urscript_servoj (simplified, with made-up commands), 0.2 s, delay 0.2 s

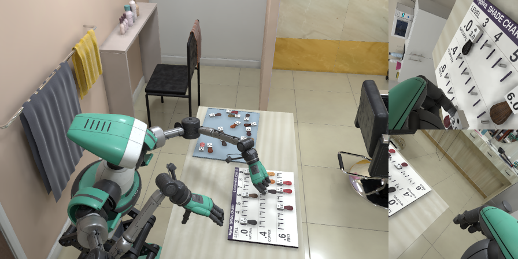R joints 123 55 -62 100 -86 97 -155, 502 -206 1171, 1 1 -100, 92 38 1, 96, tips 15 -12 123, 21 106 124, 4 106 125, -13 107 122, -28 104 102. L joints 87 55 -64 87 91 -57 -57, 666 239 910, 47 13 -87, -28 96 0, 11, tips 15 -28 124, 15 -64 125, 7 -45 63, -10 -43 56, -22 -42 51. Torso joints 160. Base. Camera 735 -1010 2191, -24 76 -61, 96 28 -2
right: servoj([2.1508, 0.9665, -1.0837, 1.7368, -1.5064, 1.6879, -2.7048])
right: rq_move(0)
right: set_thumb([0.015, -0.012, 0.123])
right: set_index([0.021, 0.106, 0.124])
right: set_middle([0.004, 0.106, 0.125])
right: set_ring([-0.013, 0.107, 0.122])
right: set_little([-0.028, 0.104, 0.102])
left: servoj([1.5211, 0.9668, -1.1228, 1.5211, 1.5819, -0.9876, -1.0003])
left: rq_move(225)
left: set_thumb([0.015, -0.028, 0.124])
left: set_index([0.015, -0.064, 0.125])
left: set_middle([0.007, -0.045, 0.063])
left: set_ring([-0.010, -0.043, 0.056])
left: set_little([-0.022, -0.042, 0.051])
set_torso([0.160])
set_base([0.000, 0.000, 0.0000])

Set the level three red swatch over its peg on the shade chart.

right: servoj([2.1487, 0.9670, -1.0843, 1.7370, -1.5062, 1.6861, -2.7048])
left: servoj([1.5933, 0.6567, -1.1604, 1.2218, 1.5673, -0.9984, -1.1037])
left: rq_move(255)
left: set_thumb([0.016, -0.041, 0.121])
left: set_index([0.017, -0.052, 0.121])
left: set_little([-0.021, -0.042, 0.051])
set_base([0.000, 0.000, 0.0002])
